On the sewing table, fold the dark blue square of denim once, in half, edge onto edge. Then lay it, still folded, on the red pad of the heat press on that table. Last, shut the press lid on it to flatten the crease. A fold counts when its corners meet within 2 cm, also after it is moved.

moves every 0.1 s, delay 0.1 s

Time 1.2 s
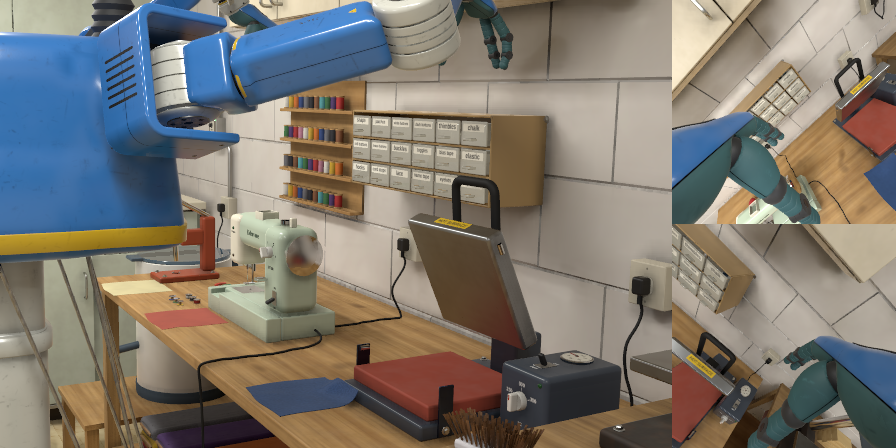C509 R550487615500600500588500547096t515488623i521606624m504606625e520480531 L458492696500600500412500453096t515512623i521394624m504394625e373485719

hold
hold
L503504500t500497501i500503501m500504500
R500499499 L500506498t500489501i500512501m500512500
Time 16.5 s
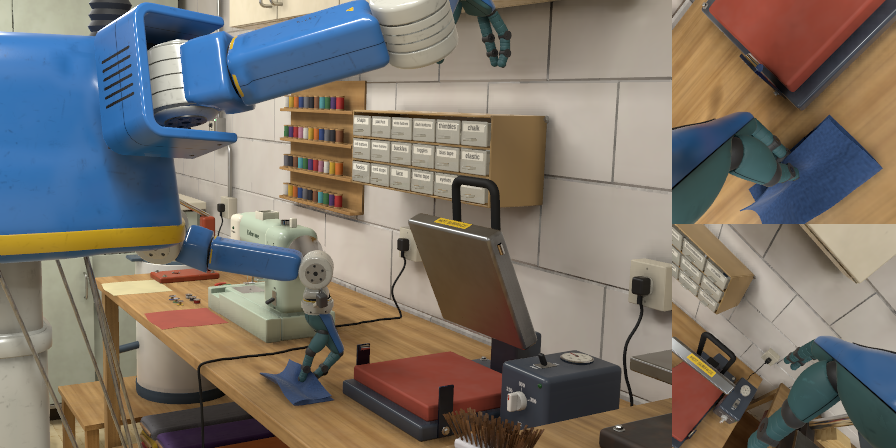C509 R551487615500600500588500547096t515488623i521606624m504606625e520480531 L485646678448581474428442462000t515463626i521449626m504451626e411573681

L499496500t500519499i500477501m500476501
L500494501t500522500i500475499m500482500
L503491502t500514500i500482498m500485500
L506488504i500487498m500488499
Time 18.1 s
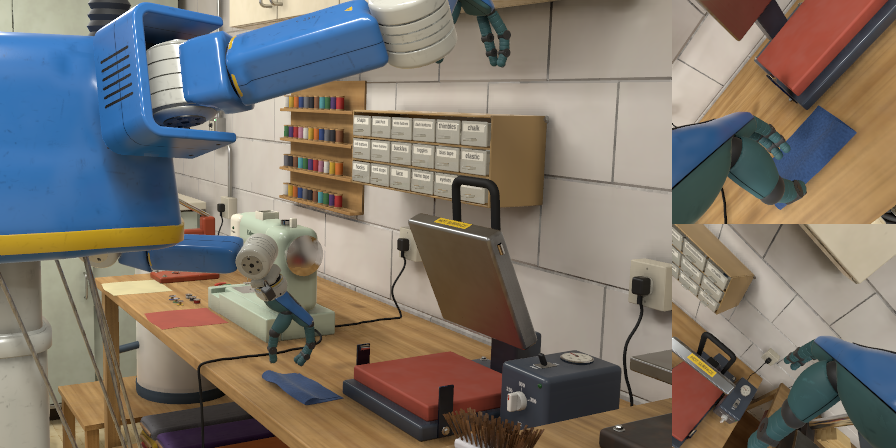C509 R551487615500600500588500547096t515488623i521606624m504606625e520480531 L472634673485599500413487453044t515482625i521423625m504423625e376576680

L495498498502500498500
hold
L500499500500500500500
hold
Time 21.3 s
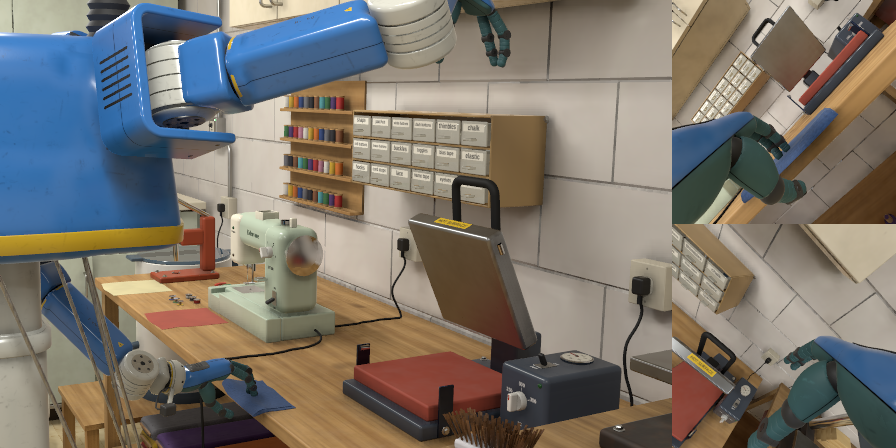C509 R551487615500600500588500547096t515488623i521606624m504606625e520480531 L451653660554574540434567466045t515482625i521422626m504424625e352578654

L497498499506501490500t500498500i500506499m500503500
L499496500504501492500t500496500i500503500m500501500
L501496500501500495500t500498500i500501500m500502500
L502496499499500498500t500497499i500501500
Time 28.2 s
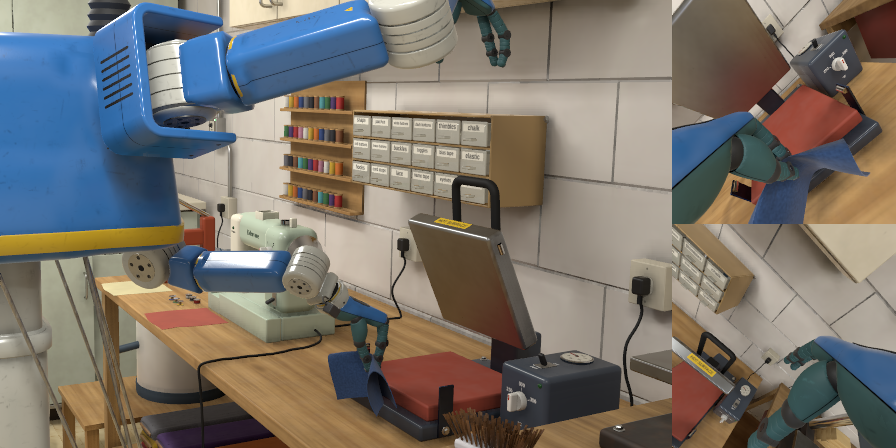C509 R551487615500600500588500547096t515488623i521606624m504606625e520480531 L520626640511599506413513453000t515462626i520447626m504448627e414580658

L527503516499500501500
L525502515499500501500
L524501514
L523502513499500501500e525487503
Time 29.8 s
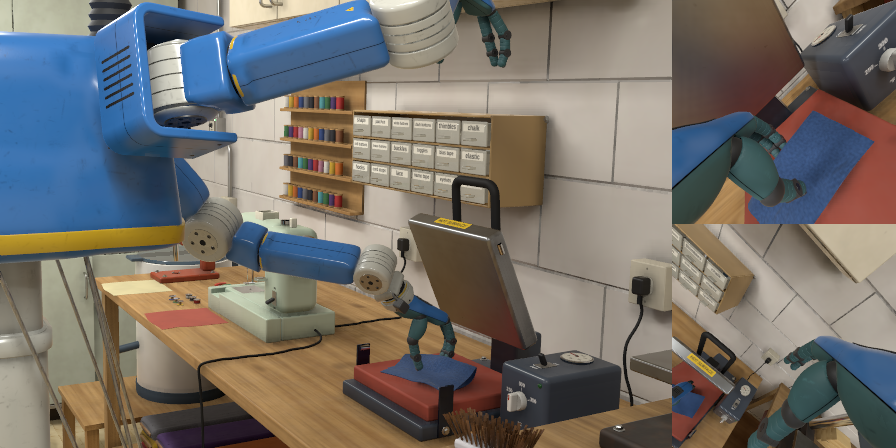C509 R551487615500600500588500547096t515488623i521606624m504606625e520480531 L545626653510599506413511453047t515484624i521422625m504423625e437567659

L493478499502500496500
L486476499502500495500
L479476500502500495500e480508518
L467476501502500495500e473509524
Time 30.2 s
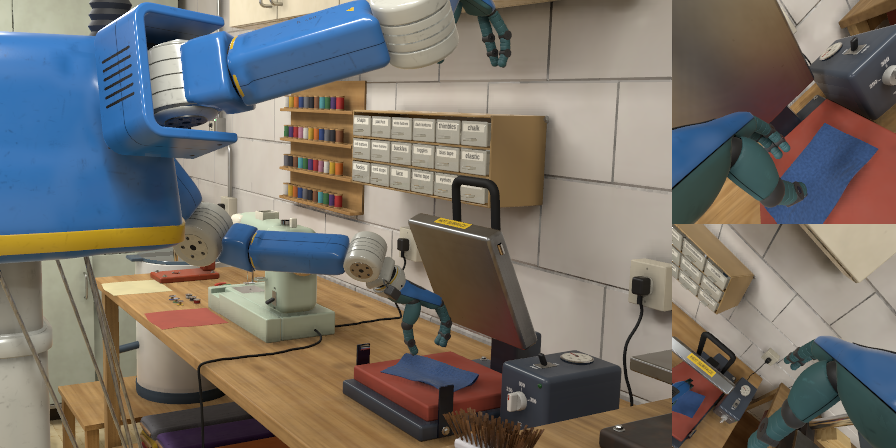C509 R551487615500600500588500547096t515488623i521606624m504606625e520480531 L540618653515598508413517453047t515485624i521422625m504422625e430571664

L459475501503500495500e465513519
L457476501503500496500
L460477500503500496500
L468482500502500497500
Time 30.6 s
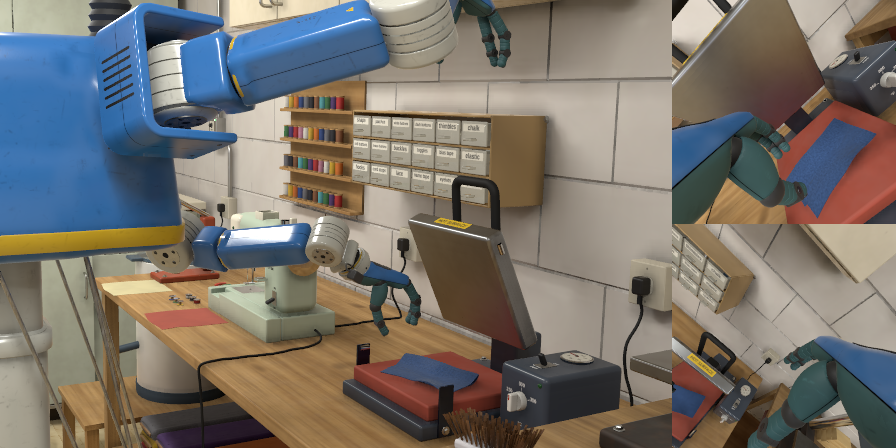C509 R551487615500600500588500547096t515488623i521606624m504606625e520480531 L524608653522597512415525454047t515484624i521422625m504422625e415576670

L477487500501500498500
L488493501
L496497501
hold
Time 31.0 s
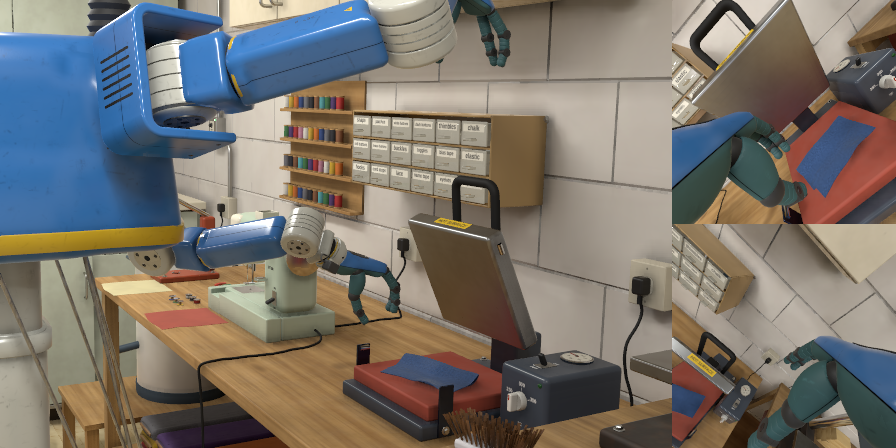C509 R551487615500600500588500547096t515488623i521606624m504606625e520480531 L518605653524596513415527454047t515484624i521422625m504422625e410577672

hold
hold
L499499500500500499500
Lt500502500i500497500m500497500
L503503504499498502500
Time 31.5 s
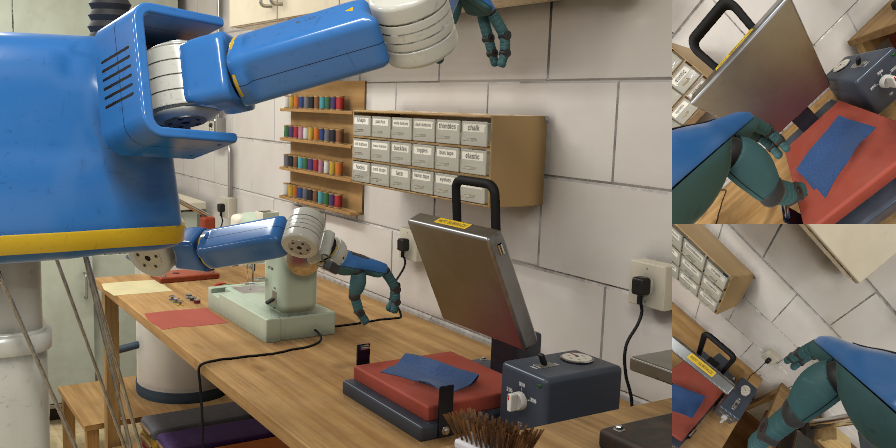C509 R551487615500600500588500547096t515488623i521606624m504606625e520480531 L518605653524596513415528454048t515485624i521422625m504422625e410577671

L509508508497496505500i500498500m500498500
L515513513494493508500
L519517516493491509500e528491496
L521520517492491510500e534484503
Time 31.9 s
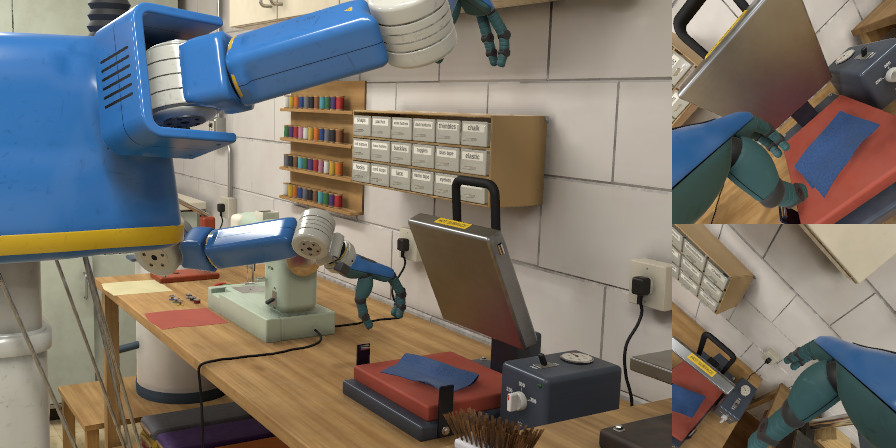C509 R551487615500600500588500547096t515488623i521606624m504606625e520480531 L523609657515598509417518447052t515486624i521420625m504420625e418575670

L522521519492490511500e539478509
L522521520492490511500e540475507
L521520519492490511500e538477498
L518519517492492510500e533479491
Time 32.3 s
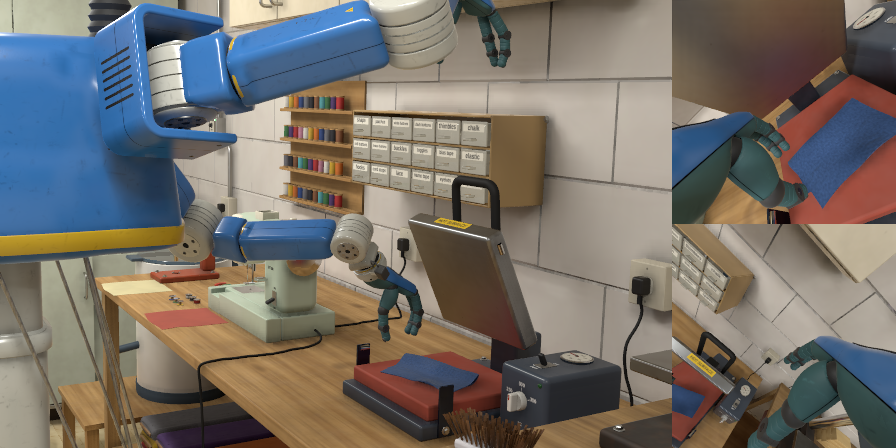C509 R551487615500600500588500547096t515488623i521606624m504606625e520480531 L533620665497600497425496433052t515486624i521420625m504420625e433566671

L514518513493495508500
L508517509495498506500
L504516506496499504500
L501514503
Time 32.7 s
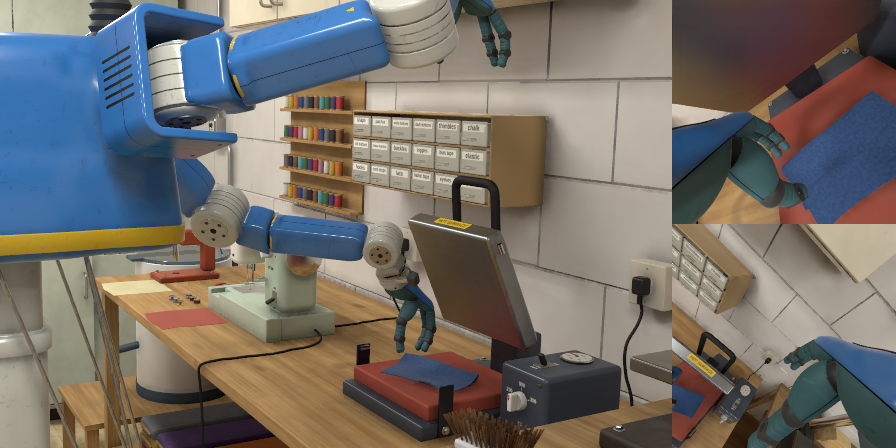C509 R551487615500600500588500547096t515488623i521606624m504606625e520480531 L537628669487599488430483431052t515486624i521420625m504420625e443561667

L500511502
L498506500
L498501500
hold
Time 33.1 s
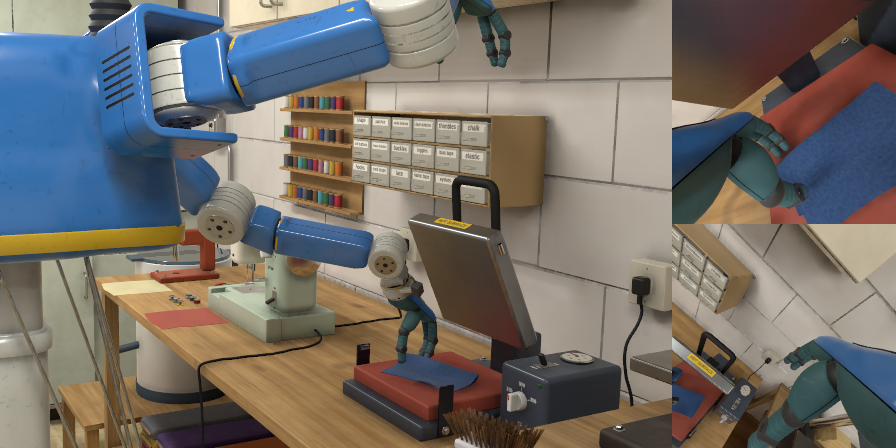C509 R551487615500600500588500547096t515488623i521606624m504606625e520480531 L537631669487598488430482431052t515486624i521420625m504420625e444560666

Lt500499500
Lt500495500i500503500m500501500
L499499501t501489499i500507499m500503499
Lt501484498i500510499m500506499
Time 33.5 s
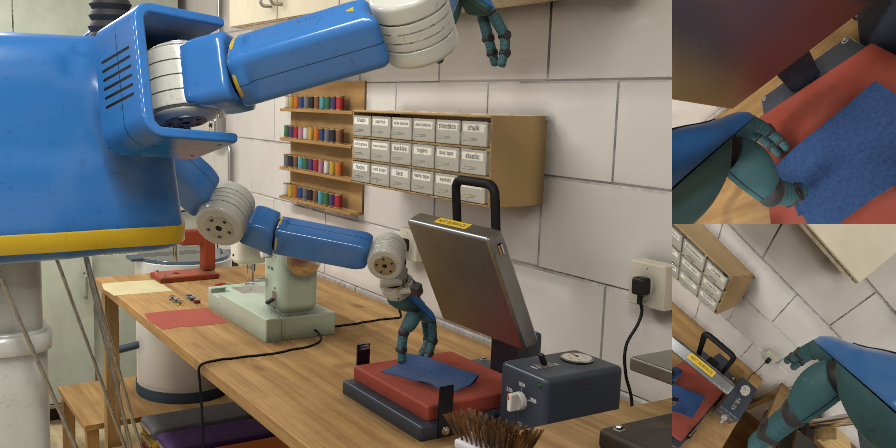C509 R551487615500600500588500547096t515488623i521606624m504606625e520480531 L537632669487598488430483431042t516480624i521424625m504421625e444560666

Lt500502500i500500501m500502500
Li500496501m500500501
Lt499507502i500498501m500501501
L498499500t500502501
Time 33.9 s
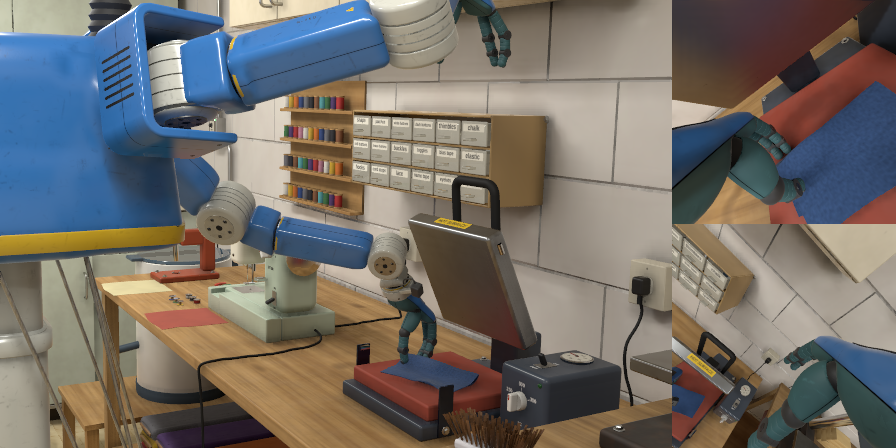C509 R551487615500600500588500547096t515488623i521606624m504606625e520480531 L537631669487598488430483431044t515482624i521424626m504423625e444560666

Lt500498500i500503500m500501500
Lt500492499i500507499m500502500
Lt501486497i500510498m500504499
Lt501484497i500511498m500506499
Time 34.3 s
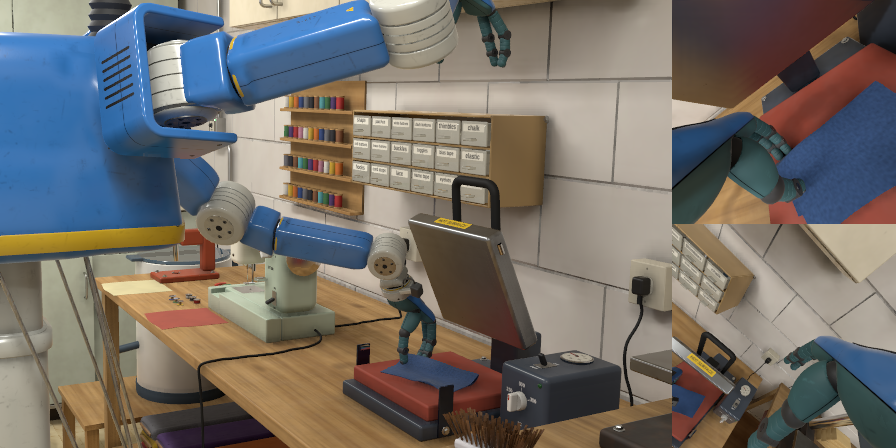C509 R551487615500600500588500547096t515488623i521606624m504606625e520480531 L537632669487598488430483431033t515476624i521430625m504426625e444560666

L499499501t501490498i500507499
Lt499506502i500496501m500502501
L500499501t499504502i500499501
L501499502t500496500i500503500m500503500
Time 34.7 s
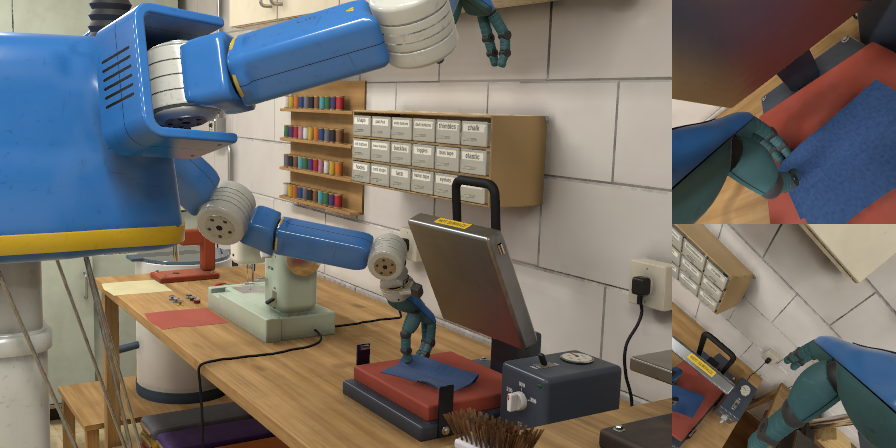C509 R551487615500600500588500547096t515488623i521606624m504606625e520480531 L538632669487598488430483431025t515472624i521433625m504430625e444560666

Lt501487497i500510498m500505499
L501499503t501487496i500509497m500505498
L501498503t500492498i500506499m500504499
L501498503t500495498i499504499m500503499
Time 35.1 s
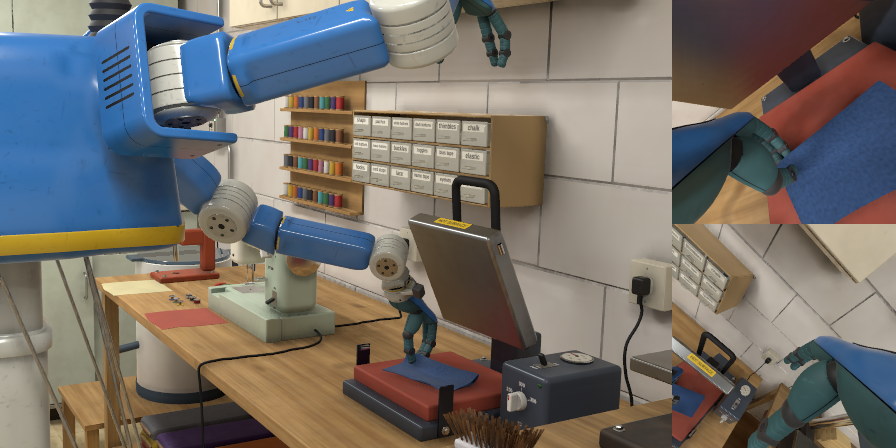C509 R551487615500600500588500547096t515488623i521606624m504606625e520480531 L539632671487598488430483431005t516459621i521443623m504436624e445559665

L500499502
L500499502t500496499i500503499m500503500
L501499502i500503499
L501499503i500504499
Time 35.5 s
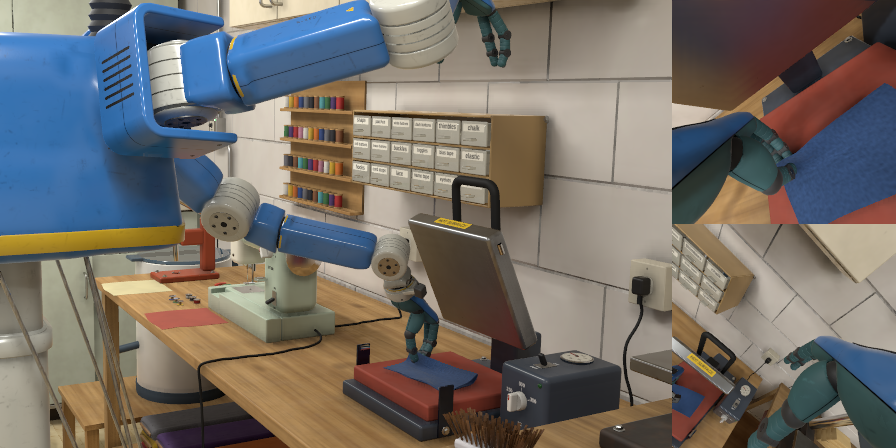C509 R551487615500600500588500547096t515488623i521606624m504606625e520480531 L539632671487598488430483431003t516458621i521443623m504438624e446558665

L501499502t500495499m500502500
L501498502i500505499
L500498502i500505499m500502500
Lt501494499i500506499m500502500
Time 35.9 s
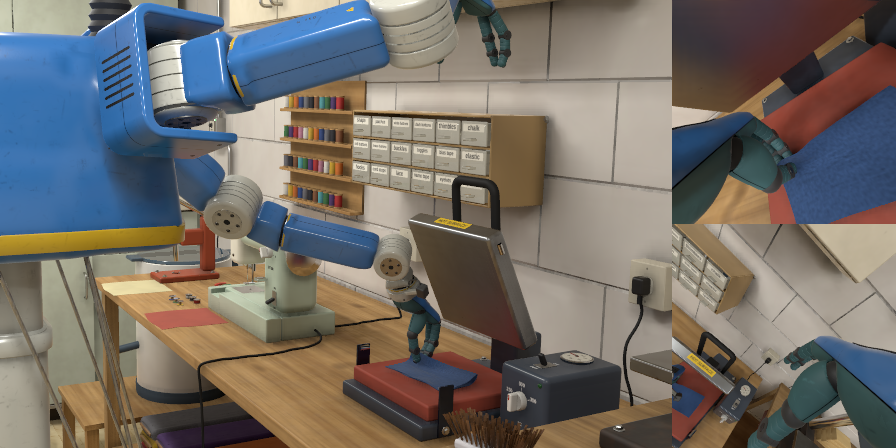C509 R551487615500600500588500547096t515488623i521606624m504606625e520480531 L540632672487598488430483431001t516458621i521444624m504440624e448557665

Lt501494498
Lt501493498i500507498m500502499
Lt500492497m500503499
hold
Li499507498
hold
Li499508497
Lt501491497
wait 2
L498498500502500497500m500502500
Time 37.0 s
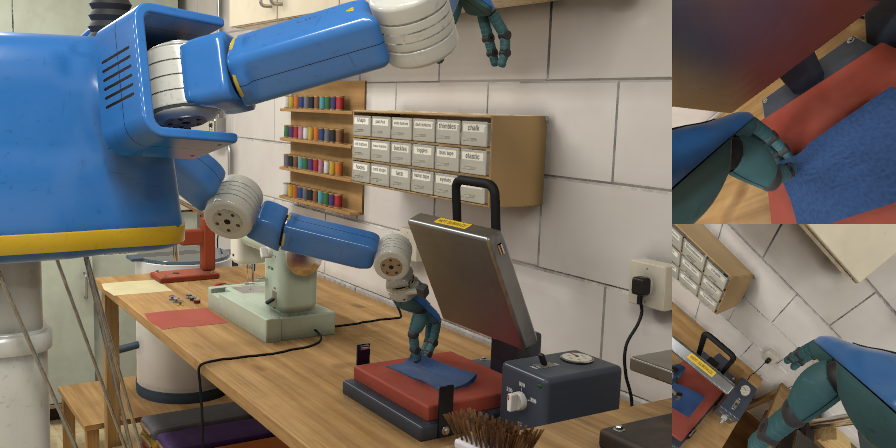C509 R551487615500600500588500547096t515488623i521606624m504606625e520480531 L540632672488599488430483431000t516458622i521444624m504443623e448557665

L499498501504500495500
L499498502506500494500t500495498i500505498m500501500
L499497502506500494500t499504501i500498500m500497501
L499497501506500494500t499510502i500494501m500495502
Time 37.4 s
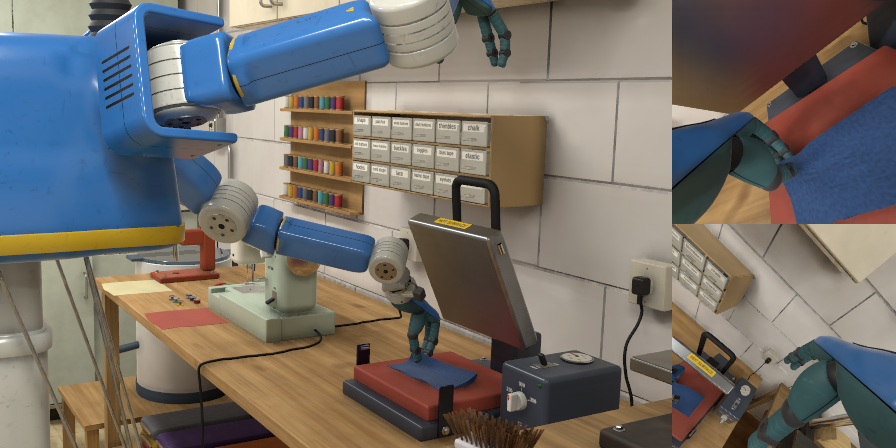C509 R551487615500600500588500547096t515488623i521606624m504606625e520480531 L541632673495600495429493430000t516459622i521444625m504443624e444560666

L500497501506500494500t499513502i500491501m500492501
L500497501505500494500t500511502m500494501
L500497501505500494500t500507501i500494500m500495500
L500497502506500494500t500505500i500496500m500496500
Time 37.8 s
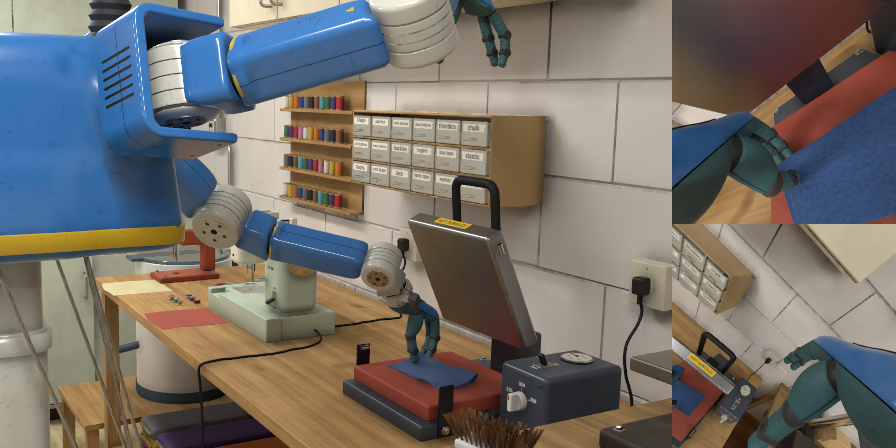C509 R551487615500600500588500547096t515488623i521606624m504606625e520480531 L542631674504600504429506430022t515471625i521435625m504435625e441562666

L500497501506500494500t500504500i500496500m500496500
L499496501506500494500t500504500i500496500m500496500
L499496501505500495500t500503500
L499497501503500496500
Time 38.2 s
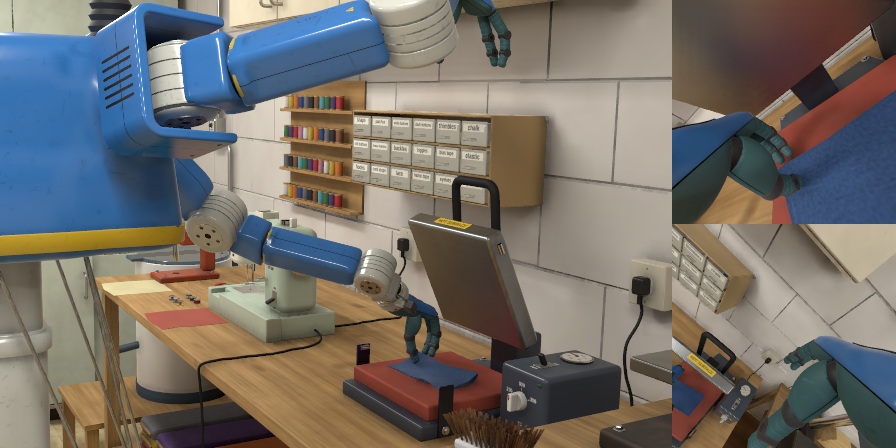C509 R551487615500600500588500547096t515488623i521606624m504606625e520480531 L542630674512599512430516431030t515476625i521430625m504430625e439564666

hold
hold
hold
L495491497501501499500
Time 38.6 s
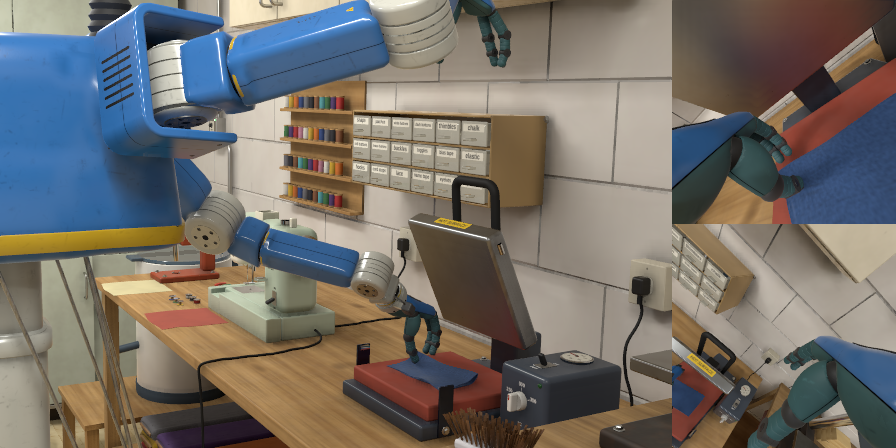C509 R551487615500600500588500547096t515488623i521606624m504606625e520480531 L542631674513598512430517431031t515476624i521430625m504430625e438565666

L491484494502503499500t500506500i500495500m500494500
L488481491502504498500t500508500i500492500m500492500e486506512
L485481489502504498500e485506513
L480478484501506498500
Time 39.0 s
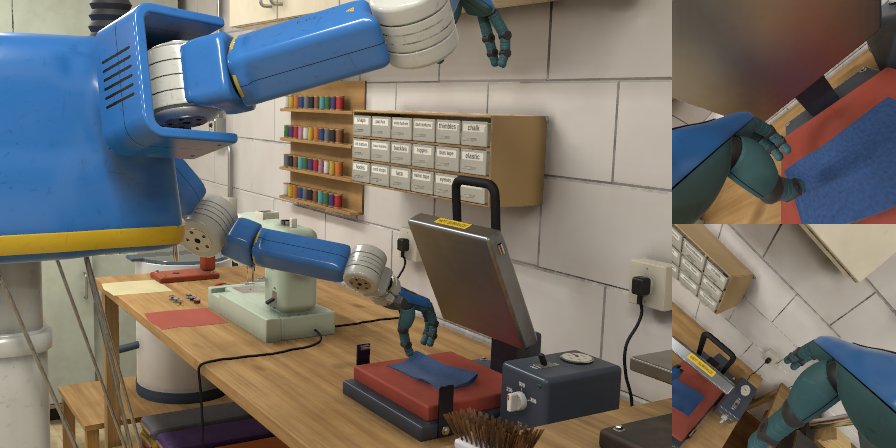C509 R551487615500600500588500547096t515488623i521606624m504606625e520480531 L539624671516598514427521435044t515482624i521423625m504423625e432567670

L474475479501508498500
L470472476501509498500
L468471475502510498500
L469472475502510498500
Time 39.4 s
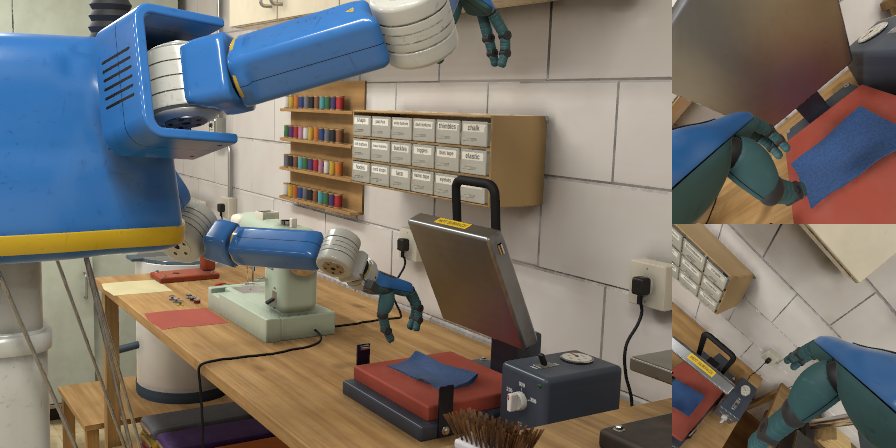C509 R551487615500600500588500547096t515488623i521606624m504606625e520480531 L528613662520597514420525445047t515484624i521422625m504422625e421572676

L472474477501509498500e480502511
L479480482501507499500e487500509
L485486488501505499500e492500506
L492493494e496500503
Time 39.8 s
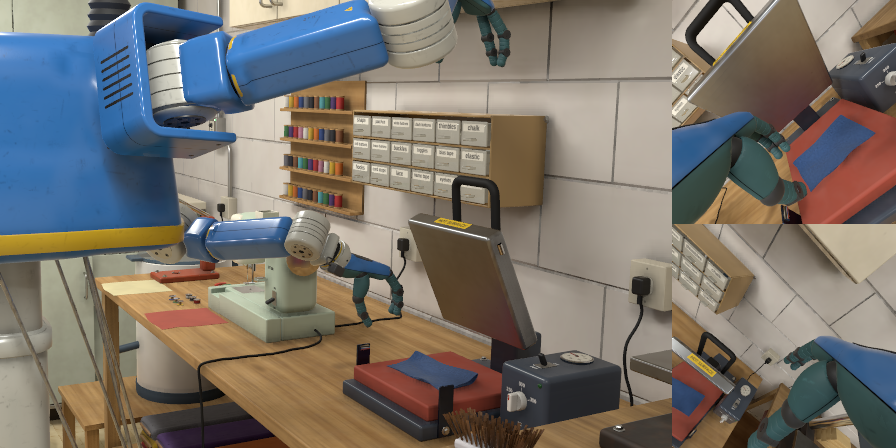C509 R551487615500600500588500547096t515488623i521606624m504606625e520480531 L518605653524596513416528454047t515484624i521422625m504422625e414572679

hold
L499499500
hold
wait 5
L502488498500500499500
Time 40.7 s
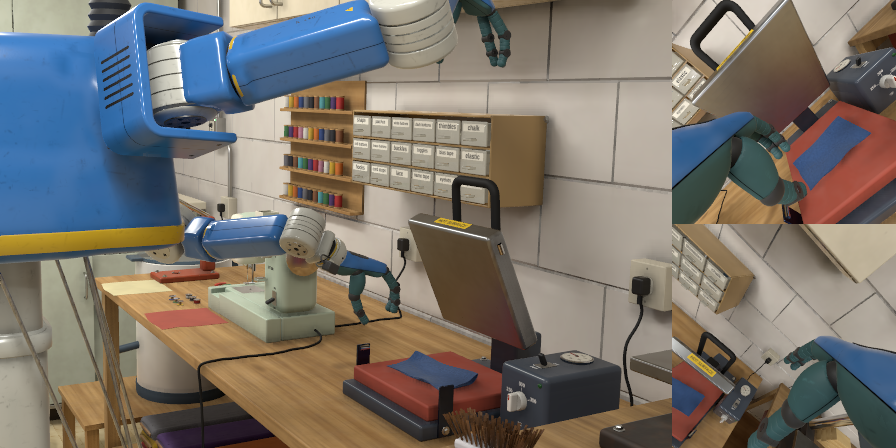C509 R551487615500600500588500547096t515488623i521606624m504606625e520480531 L518605653524596513415528454047t515484624i521422625m504422625e414572680

L504475496501500498500
L507460493501500497500
L508452492502500496500
L509447491502500496500e524489500
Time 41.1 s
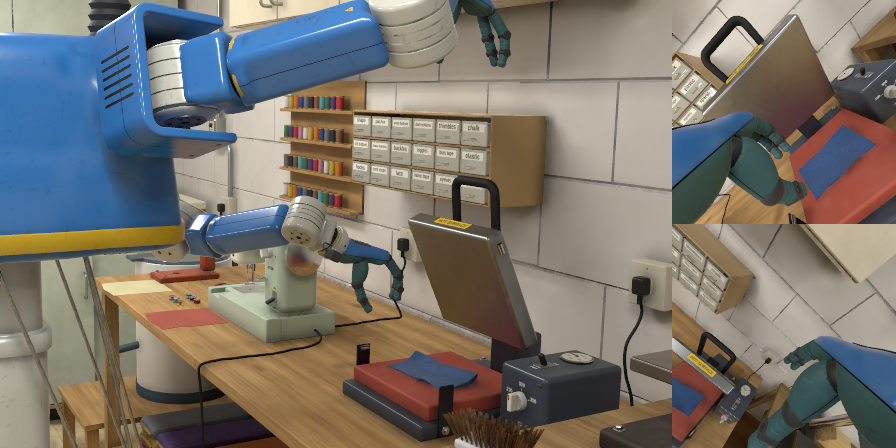C509 R551487615500600500588500547096t515488623i521606624m504606625e520480531 L521594651527595514416531455047t515484624i521422625m504422625e419571679

L510446491503500496500e527486500
L510445492503500496500e529485498
L511447493502500496500e529484497
L515447495502500496500e531482497
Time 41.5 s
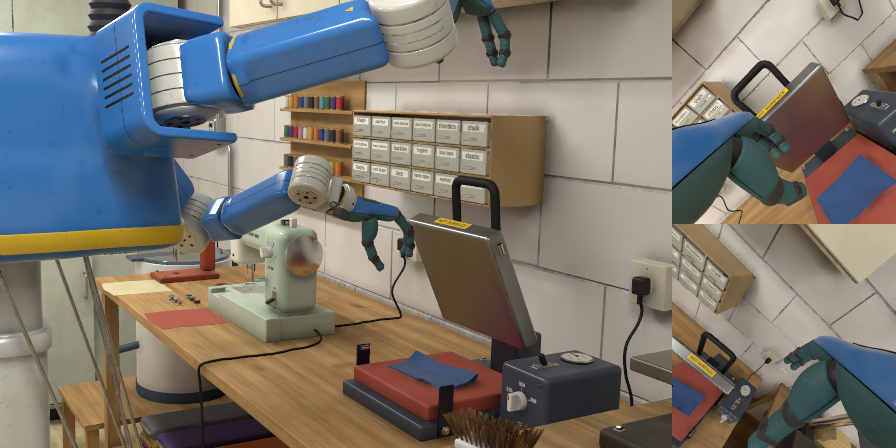C509 R551487615500600500588500547096t515488623i521606624m504606625e520480531 L525572648532593518418537456047t515484624i521422625m504422625e430565679

L519448500502500497500e532478497
L523452505501500498500e531475497
L528454510501500498500e529473499
L533458514e528471499
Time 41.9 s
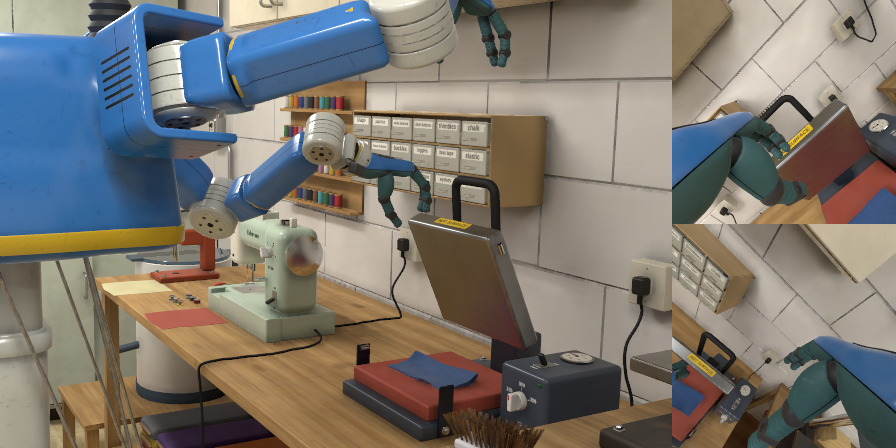C509 R551487615500600500588500547096t515488623i521606624m504606625e520480531 L535552649536591520420541457047t515484624i521422625m504422625e442555678

L535462518e526470500
L537465521500500499500
L536469521
L532482519
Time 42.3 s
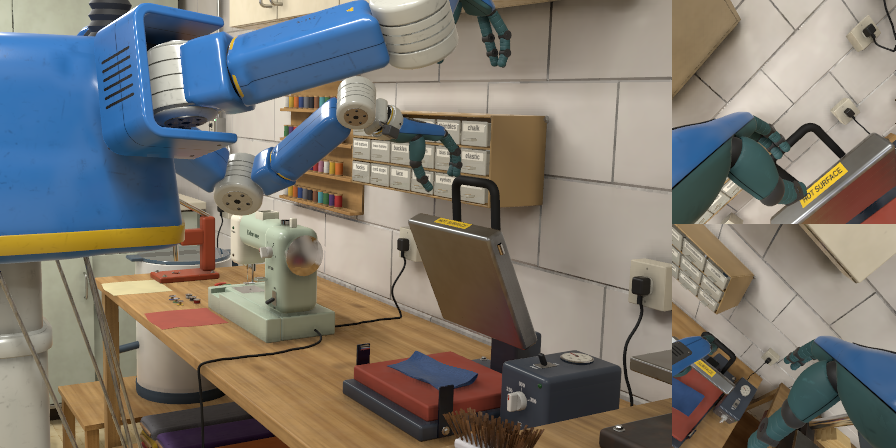C509 R551487615500600500588500547096t515488623i521606624m504606625e520480531 L550537656536591520420542457047t515484624i521422625m504422625e453543677

L527497517
L520512512
L513520509t500494500i500505500m500505500
L507520506
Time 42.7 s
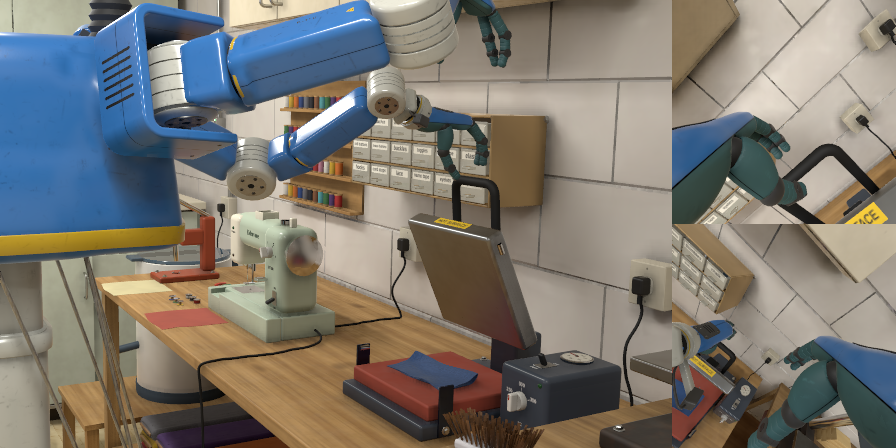C509 R551487615500600500588500547096t515488623i521606624m504606625e520480531 L561537662537591520420542457047t515484624i521422625m504422625e455540676

L505517504t500494500i500505500m500505500e498499504
L504513503t500495500i500505500m500505500e499495507
L503510504t500496500i500505500m500505500e499495507
L501506502t500496500i500505500m500505500e500498503
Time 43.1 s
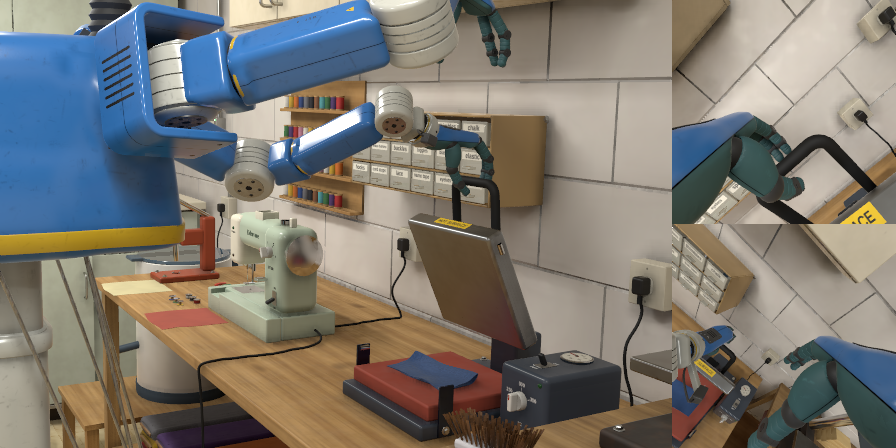C509 R551487615500600500588500547096t515488623i521606624m504606625e520480531 L564545663537591520420542457033t515477625i521429625m504429625e454540678

Lt500496500i500505500m500505500
L498499501t500495500i500505500m500505500
Lt500495500i500505500m500505500
Lt500495500i500505500m500505500
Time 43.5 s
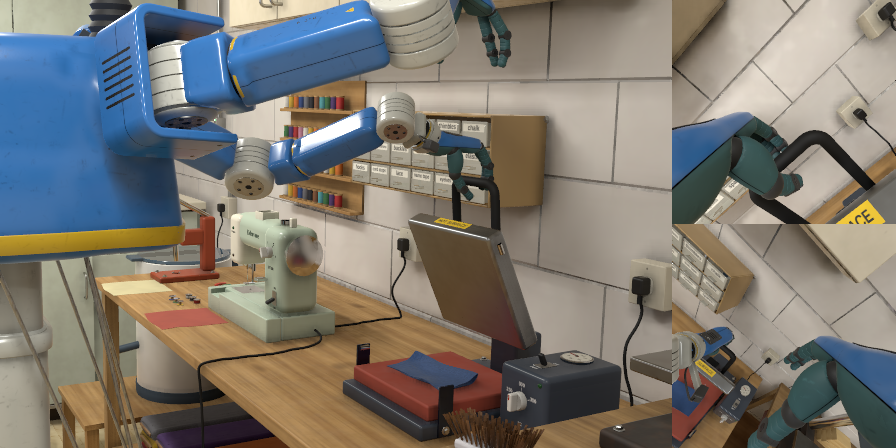C509 R551487615500600500588500547096t515488623i521606624m504606625e520480531 L564546664537591520420542457022t515472625i521435625m504435625e454539678

Lt500495500i500505500m500505500
Lt500495500i500505500m500505500
L498498501t500495500i500505500m500505500
Lt500495500i500505500m500505500
